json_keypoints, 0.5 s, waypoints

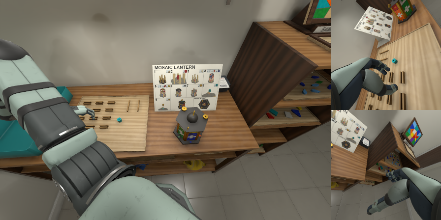R 404 -251 422, 1 0 -100, 100 0 1, 81, tips 13 -10 103, 18 89 104, 3 90 105, -11 90 102. L 182 567 142, -1 0 -100, -97 25 1, 38, tips 13 -14 104, 20 -65 106, 5 -65 105, -8 -34 56. Base. Head 33 53. Camera 115 42 684, 51 33 -80, 55 -84 0
{"right": {"points": [403.4, -250.6, 542.1, 353.9, -250.8, 421.8, 454.5, -250.8, 422.4], "thumb": [12.5, -10.3, 103.3], "index": [17.8, 89.0, 104.3], "middle": [3.3, 89.6, 105.3], "ring": [-10.6, 89.9, 102.2]}, "left": {"points": [183.1, 567.5, 262.4, 154.1, 574.5, 142.6, 210.5, 560.2, 142.2], "thumb": [12.6, -14.1, 104.4], "index": [20.3, -64.8, 105.6], "middle": [5.0, -64.9, 105.4], "ring": [-8.2, -33.9, 55.5]}, "base": [0.0, 0.0, 0.000], "head": [0.578, 0.920]}

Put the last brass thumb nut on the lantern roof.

{"right": {"points": [402.9, -250.5, 542.2, 353.5, -250.7, 421.9, 454.0, -250.7, 422.6]}, "left": {"points": [50.7, 615.3, 171.3, 21.1, 606.4, 51.8, 76.5, 624.0, 50.9], "thumb": [12.7, -13.9, 104.4], "index": [20.3, -65.0, 105.6], "ring": [-8.2, -34.0, 55.0]}, "base": [0.0, 0.1, 0.000]}
